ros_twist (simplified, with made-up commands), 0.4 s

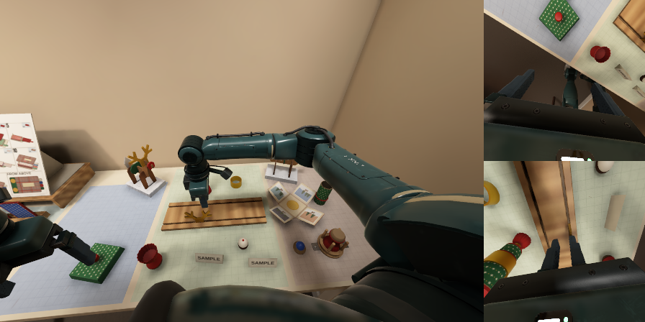R 468 -54 113, -1 0 -100, -96 26 1, 20. L 340 248 218, 0 0 -100, 0 -100 0, 110. Base. Head -24 39. Camera 108 -34 560, 71 -31 -63, -40 -92 0

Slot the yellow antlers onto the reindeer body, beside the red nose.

right_twist: {linear: {x: -0.003, y: 0.071, z: -0.039}, angular: {x: 0.01, y: 0.00, z: -0.15}}
right_gripper: {position: 0.020}
left_twist: {linear: {x: 0.000, y: 0.000, z: 0.000}, angular: {x: 0.00, y: 0.00, z: 0.00}}
left_gripper: {position: 0.110}
cmd_vel: {linear: {x: 0.000, y: 0.000}, angular: {z: 0.000}}
head: {pan: 0.00, tilt: 0.00}
